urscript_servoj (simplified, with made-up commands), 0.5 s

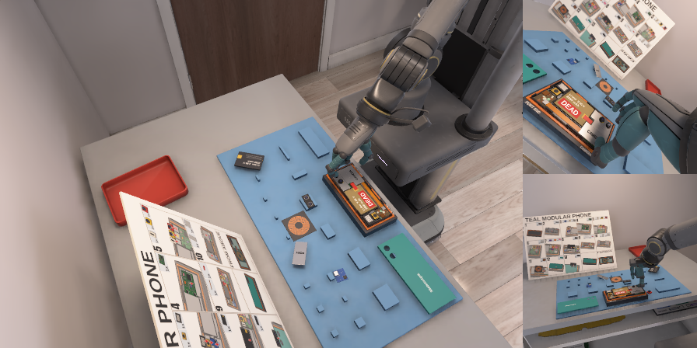R joints 4 -24 35 138 -1 27 37, 350 180 879, -2 12 -99, 100 0 -2, 34, tips 13 7 93, 12 71 94, 6 37 62. Torso joints 410. Base. Camera 684 509 1490, -23 -54 -81, -89 45 -4
servoj([0.0642, -0.4123, 0.6193, 2.4131, -0.0246, 0.4743, 0.6452])
rq_move(147)
set_thumb([0.013, 0.007, 0.093])
set_index([0.012, 0.071, 0.094])
set_middle([0.006, 0.037, 0.062])
set_torso([0.410])
set_base([0.000, 0.000, 0.0000])

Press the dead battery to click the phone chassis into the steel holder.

servoj([0.3321, -0.2274, 0.9751, 2.2501, -0.2868, 0.4632, 0.9544])
rq_move(152)
set_thumb([0.013, 0.008, 0.092])
set_index([0.013, 0.070, 0.093])
set_base([0.000, 0.000, 0.0001])
